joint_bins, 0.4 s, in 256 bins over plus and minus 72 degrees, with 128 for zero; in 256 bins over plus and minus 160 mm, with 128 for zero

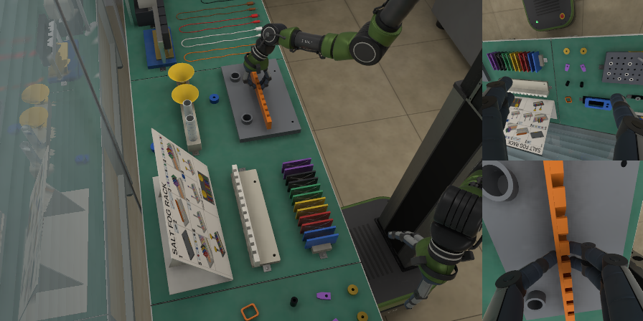R joints 51 8 68 -148 55 -58, 398 -545 74, -7 3 -100, -99 10 7, 9, tips 0 -13 144, 12 14 146, -12 14 146. L joints 24 -8 139 -16 -107 -132, 367 338 372, 10 -26 -96, 24 94 -23, 126, tips 0 75 145, 12 -74 147, -12 -74 147. Torso joints 842. Base. Camera 807 560 1299, -17 -54 -83, -95 30 0

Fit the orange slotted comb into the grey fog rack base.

128 129 124 129 125 126 0 128 127 129 128 128 128 128 128 127 128 128 128 128 128 128 255 128 128 128 128 128 128 128 128 128 128 128 128 128
